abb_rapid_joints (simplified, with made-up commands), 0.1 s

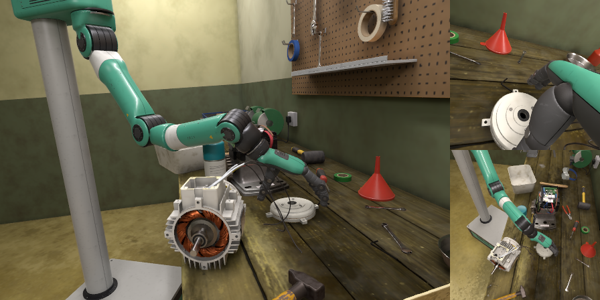R joints 23 33 67 25 -67 -21, 797 -187 898, 5 20 -98, 100 -3 5, 119, tips 20 -29 146, 31 141 149, 6 145 152. Camera 833 -941 1214, -28 94 -22, 96 27 -7
MoveAbsJ [23.4,33.5,66.9,24.6,-67.0,-20.9], v10, fine, tool0;
g_MoveTo 119.0;
Set_thumb [20.2,-28.5,145.7];
Set_index [31.0,141.4,148.7];
Set_middle [5.6,144.8,152.1];

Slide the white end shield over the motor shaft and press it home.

MoveAbsJ [23.4,33.1,65.0,25.0,-64.7,-21.9], v150, fine, tool0;
Set_thumb [20.3,-28.5,145.8];
Set_index [31.1,142.9,148.2];
Set_middle [5.6,145.0,152.0];
